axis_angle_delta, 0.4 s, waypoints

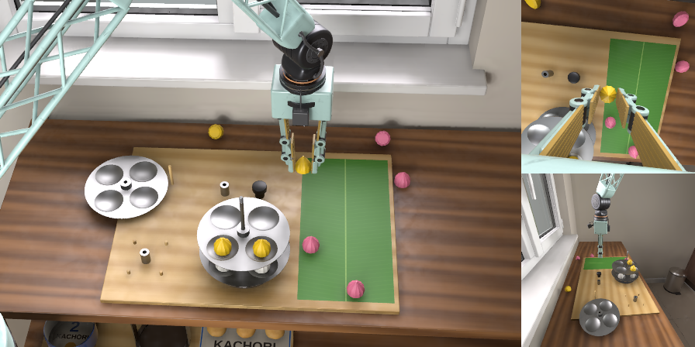R 585 -607 151, 2 -2 -100, -3 -100 2, 36. Base. Camera -663 -647 1509, 66 7 -75, 8 -100 -2

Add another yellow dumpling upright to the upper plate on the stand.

position: -9.0 5.2 0.5; rotation: 0.57 0.55 -0.61 1.9; gripper: 3.6
base: 0.0 0.0 0.0
